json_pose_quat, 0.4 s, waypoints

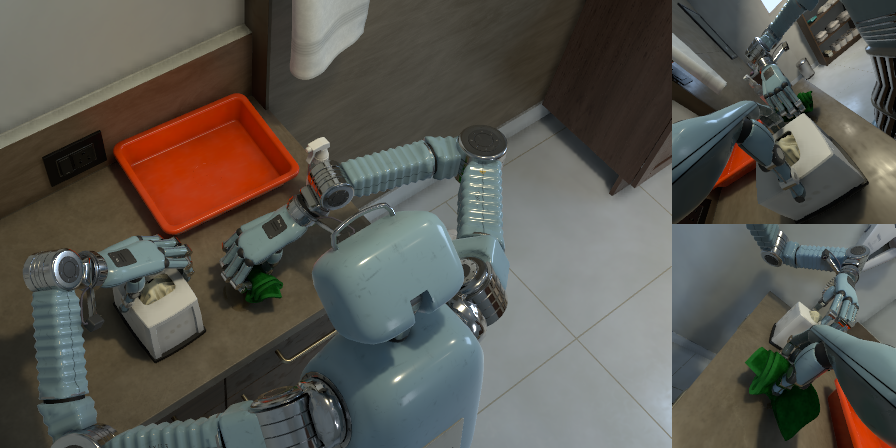R 426 17 857, 0 0 -100, 14 99 0, 20, tips 14 64 129, 25 102 127, 7 99 128, -12 97 123, -28 94 106. L 479 192 918, 0 2 -100, -1 100 2, 104, tips 16 -24 127, 24 -145 128, 6 -145 127, -11 -145 122, -27 -144 107. Camera -252 499 2315, 39 -39 -83, -60 -79 9
{"right": {"position": [0.426, 0.017, 0.857], "rotation": [0.002, -0.072, -0.997, -0.001], "gripper": 0.020, "thumb": [0.014, 0.064, 0.129], "index": [0.025, 0.102, 0.127], "middle": [0.007, 0.099, 0.128], "ring": [-0.012, 0.097, 0.123], "little": [-0.028, 0.094, 0.106]}, "left": {"position": [0.479, 0.192, 0.918], "rotation": [0.001, 0.004, -1.000, -0.012], "gripper": 0.104, "thumb": [0.016, -0.024, 0.127], "index": [0.024, -0.145, 0.128], "middle": [0.006, -0.145, 0.127], "ring": [-0.011, -0.145, 0.122], "little": [-0.027, -0.144, 0.107]}}

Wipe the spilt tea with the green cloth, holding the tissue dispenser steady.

{"right": {"position": [0.435, 0.020, 0.830], "rotation": [0.002, -0.072, -0.997, 0.000], "gripper": 0.003, "thumb": [0.018, 0.095, 0.118], "index": [0.023, 0.088, 0.124], "middle": [0.006, 0.087, 0.125], "ring": [-0.012, 0.093, 0.122]}, "left": {"position": [0.479, 0.192, 0.917], "rotation": [0.001, 0.004, -1.000, -0.009], "gripper": 0.089, "thumb": [0.016, -0.029, 0.128], "index": [0.025, -0.141, 0.129], "middle": [0.006, -0.142, 0.128], "ring": [-0.011, -0.143, 0.123], "little": [-0.027, -0.144, 0.106]}}
